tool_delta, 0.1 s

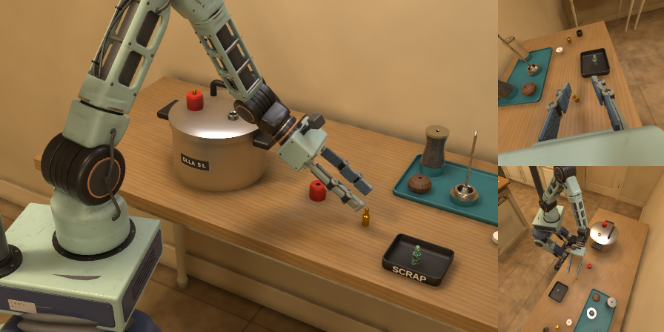R 218 818 1171, 75 58 -32, -39 0 -92, 50. Camera 919, 0 54 84, 100 1 0

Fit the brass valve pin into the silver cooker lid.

R471478485505497496500
